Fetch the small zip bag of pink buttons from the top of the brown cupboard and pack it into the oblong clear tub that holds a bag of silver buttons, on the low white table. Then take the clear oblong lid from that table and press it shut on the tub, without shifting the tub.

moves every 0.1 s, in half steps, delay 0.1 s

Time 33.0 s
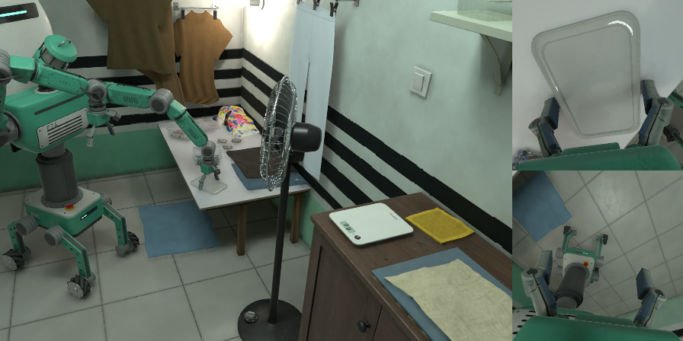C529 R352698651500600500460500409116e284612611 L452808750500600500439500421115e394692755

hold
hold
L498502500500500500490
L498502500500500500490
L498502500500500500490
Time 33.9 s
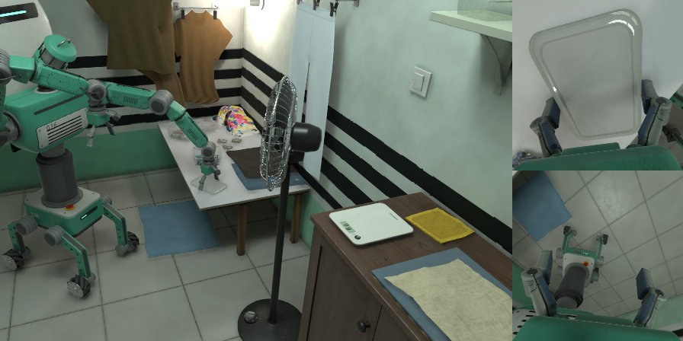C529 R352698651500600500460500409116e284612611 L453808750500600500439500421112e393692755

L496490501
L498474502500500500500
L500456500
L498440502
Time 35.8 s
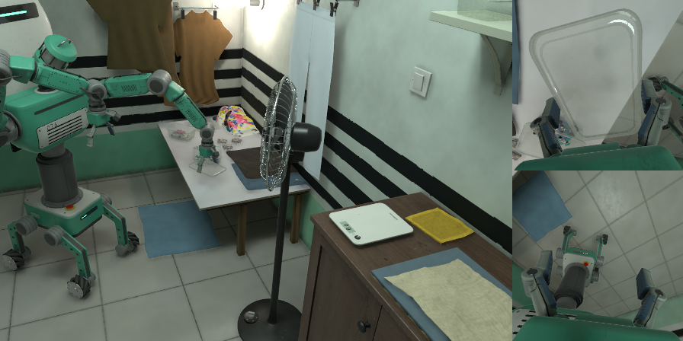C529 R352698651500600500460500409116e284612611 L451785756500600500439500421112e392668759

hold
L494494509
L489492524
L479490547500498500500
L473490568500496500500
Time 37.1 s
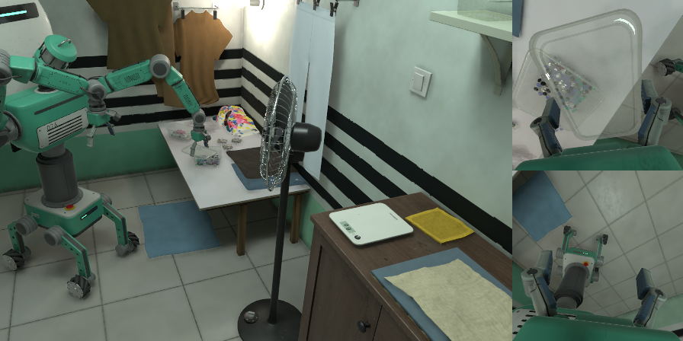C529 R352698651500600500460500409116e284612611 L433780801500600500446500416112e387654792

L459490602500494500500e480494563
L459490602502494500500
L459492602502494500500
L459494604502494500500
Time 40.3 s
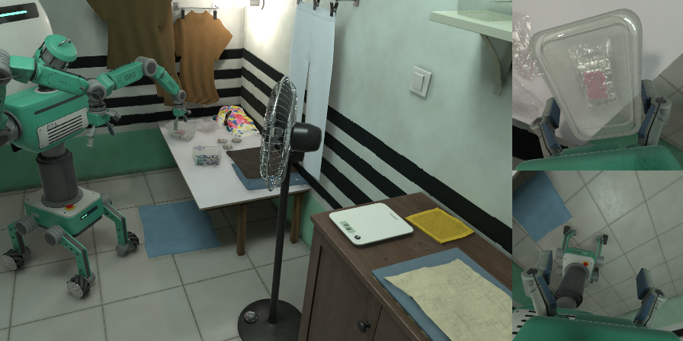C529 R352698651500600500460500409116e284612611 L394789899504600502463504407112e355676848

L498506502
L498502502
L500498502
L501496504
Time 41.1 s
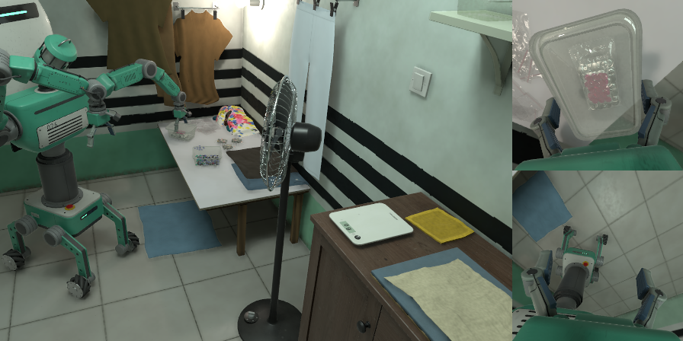C529 R352698651500600500460500409116e284612611 L395791901504600502463503407112e355679849

L503496497
L501498496500500500500
L498500498497500503500
L497500497497500505500
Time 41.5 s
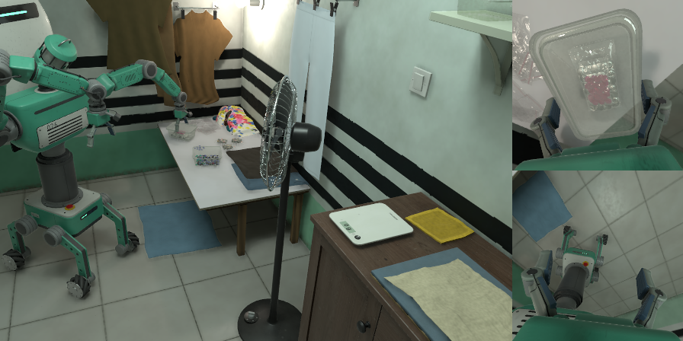C529 R352698651500600500460500409116e284612611 L396792900503600501463502407112e355680849

L494502499497500505500
L497502497
L496502499
hold
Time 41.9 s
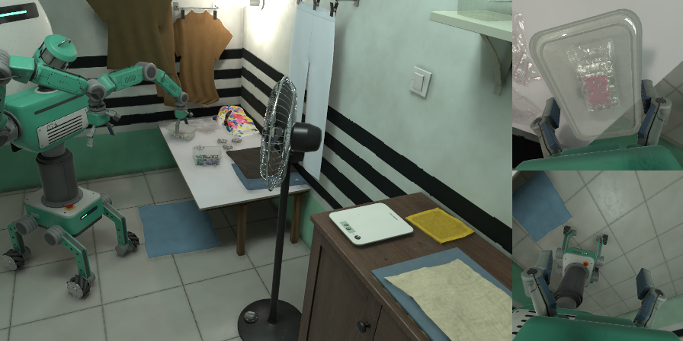C529 R352698651500600500460500409116e284612611 L395792900500600500463500407112e354683849

hold
L495506497
L495512497
L495518497
L495522497
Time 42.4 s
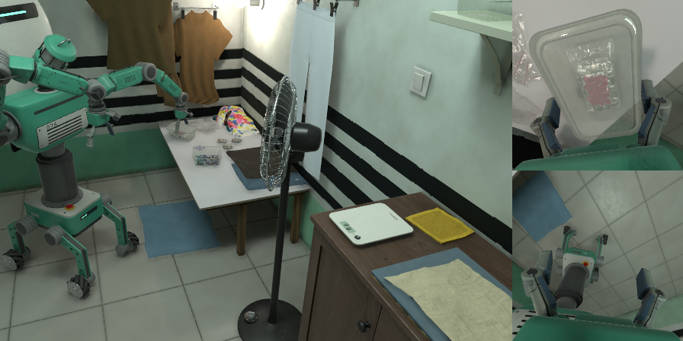C529 R352698651500600500460500409116e284612611 L395792900500600500463500407112e354684850

L495526497
L494528499
L495530497
L493532496
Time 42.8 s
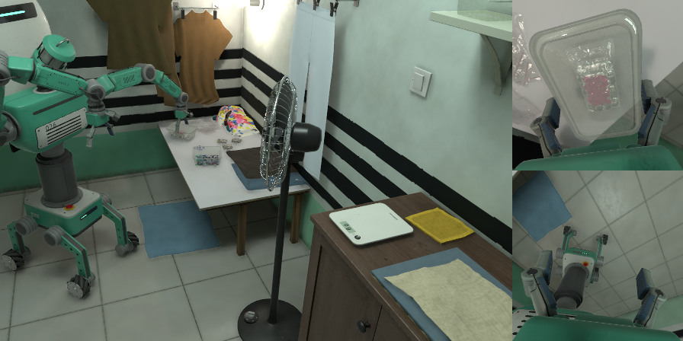C529 R352698651500600500460500409116e285612611 L396792900500600500463500407112e353686850

hold
hold
L493520496
L493508496
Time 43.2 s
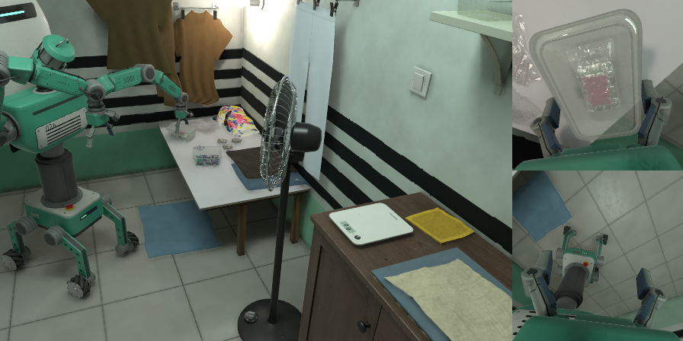C529 R352699651500600500460500409116e285612611 L396793900500600500463500407112e354686850

L493498496
L492490498
L494488499
L497484497
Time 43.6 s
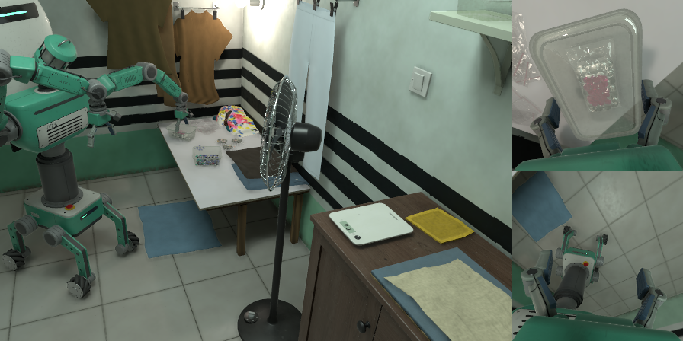C529 R353698652500600500460500409116e284612611 L395792901500600500463500407112e355683849

hold
hold
hold
hold
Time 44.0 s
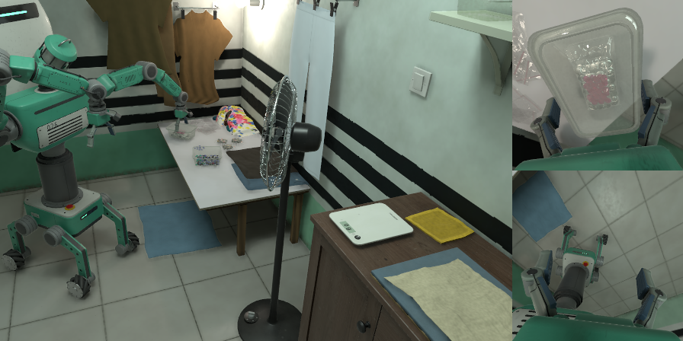C529 R352698651500600500460500409116e284612610 L395791900500600500463500407112e355681849

L497498497
L495502497500500500510
L495502497
L495496497
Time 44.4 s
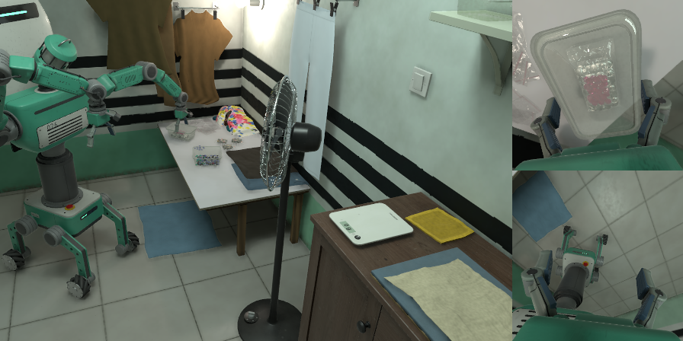C529 R352698651500600500460500409116e284612610 L395792900500600500463500407115e355682849

L495488497
L497478497
L498466498
L497454495
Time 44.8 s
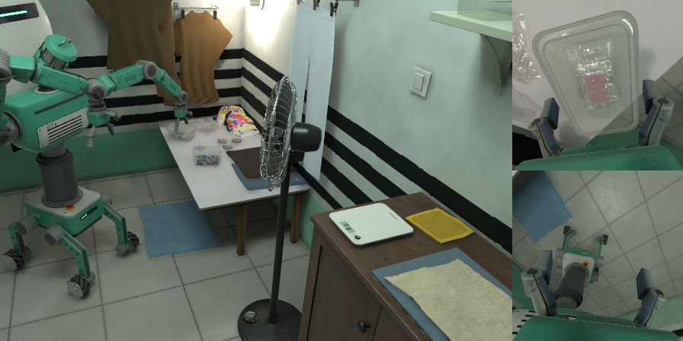C529 R352698651500600500460500409116e284612611 L395789900500600500463500407116e355679848

L495434487
L490420471
L480426442
L471444418
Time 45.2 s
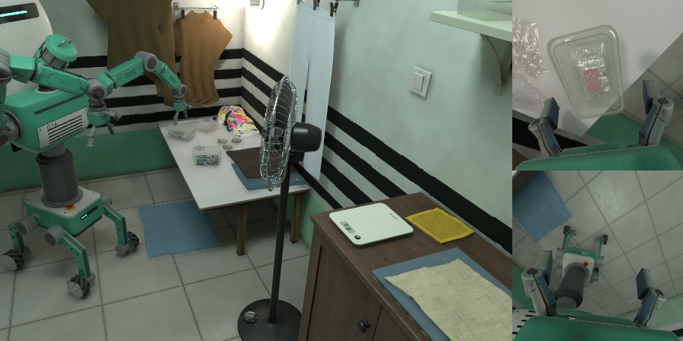C529 R352698651500600500460500409116e284612611 L393775893501600500463500407116e357661842

L470458413
L474464425
L479474446
L487484466
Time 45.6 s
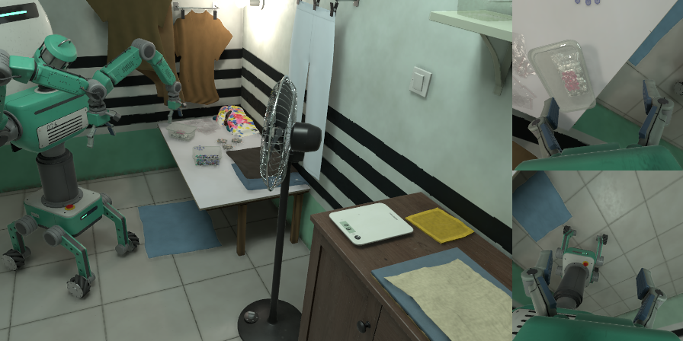C529 R352698651500600500460500409116e284612611 L388768878501600501463501407116e357646834

L495492485
hold
hold
hold
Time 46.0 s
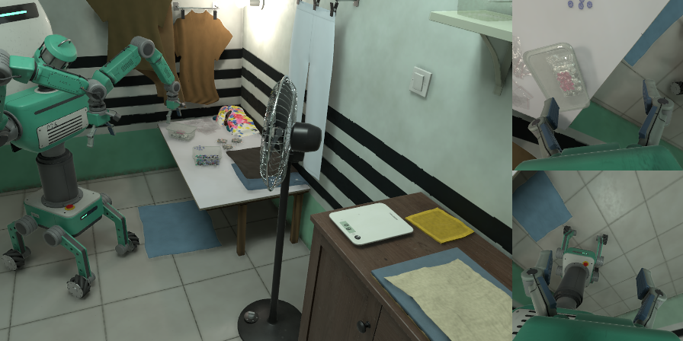C529 R352698651500600500460500409116e284612611 L387767876500600500463500407116e357645834

hold
hold
hold
hold
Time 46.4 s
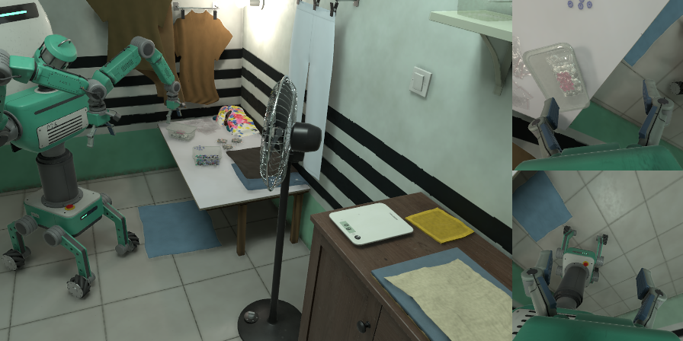C529 R352698651500600500460500409116e284612611 L387767876500600500463500407116e357645834

hold
hold
hold
hold
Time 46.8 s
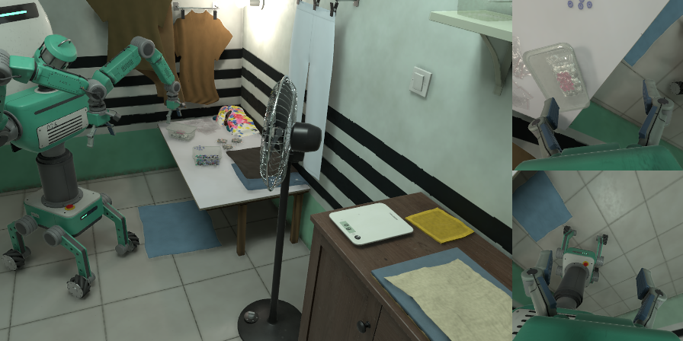C529 R352698651500600500460500409116e284612611 L387767876500600500463500407116e357645834

done
